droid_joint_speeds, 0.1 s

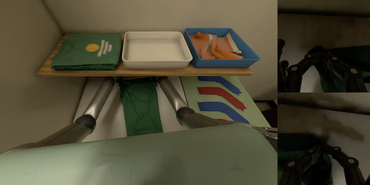R joints 25 7 -16 67 -1 -64 102, 704 -229 773, 46 -11 -88, 4 -99 14, 0, tips 0 -11 146, 23 102 129, 0 7 149, -23 102 129. L joints 27 4 -26 72 -3 -67 112, 708 108 815, 51 1 -86, -10 -99 -8, 0, tips 0 7 146, 23 -78 145, 0 -9 148, -23 -77 145. Torso joints 800. Base. Head -6 59. Camera 123 -8 1511, 51 -6 -86, -11 -99 0

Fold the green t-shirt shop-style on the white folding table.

[0.00, 0.00, 0.00, 0.00, 0.00, 0.00, 0.00, 1.00, 0.000, 0.123, -0.071, 0.000, -0.020, 0.020, 0.000, -0.177, -0.132, 0.000, -0.025, 0.020, 0.00, 0.00, 0.00, 0.00, 0.00, 0.00, 0.00, 1.00, 0.000, 0.000, 0.000, 0.000, 0.000, 0.000, 0.000, 0.000, 0.000, 0.000, 0.000, 0.000, 0.000, 0.000, 0.000, 0.00, 0.00, 0.00]
